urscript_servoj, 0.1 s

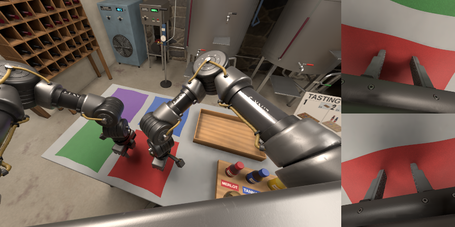R joints 91 -9 -119 115 -63 -11 148, 326 1 13, 0 0 -100, -90 44 0, 49. L joints 92 20 -122 119 -61 -13 69, 405 163 13, 0 0 -100, 90 -44 0, 50. Torso joints 779. Base. Camera 125 -9 620, 63 -7 -77, -12 -99 0
servoj([1.5879, -0.1652, -2.0710, 2.0146, -1.1060, -0.1934, 2.5833]) # right
rq_move(142) # right
servoj([1.6143, 0.3483, -2.1341, 2.0791, -1.0605, -0.2192, 1.2085]) # left
rq_move(140) # left
set_torso([0.779])
set_base([0.000, 0.000, 0.0000])

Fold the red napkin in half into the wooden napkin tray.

servoj([1.5822, -0.1655, -2.0748, 2.0077, -1.1041, -0.1951, 2.5768]) # right
rq_move(141) # right
servoj([1.6094, 0.3485, -2.1361, 2.0773, -1.0587, -0.2230, 1.2059]) # left
set_base([0.000, 0.000, -0.0001])
